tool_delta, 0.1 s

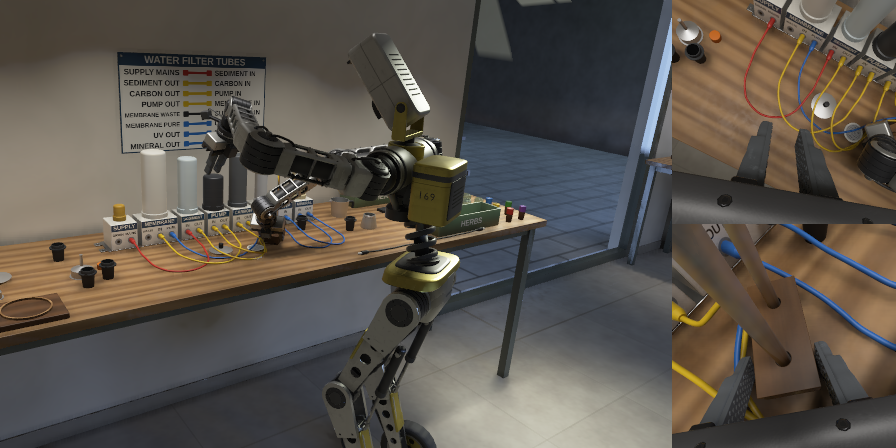R -176 705 1960, 10 71 70, 99 0 -14, 58. L -327 402 1659, -38 87 30, 62 0 78, 24. Base. Camera 727, 2 31 95, 100 -7 0

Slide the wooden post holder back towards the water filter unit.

R500500491500500500501 B500500500
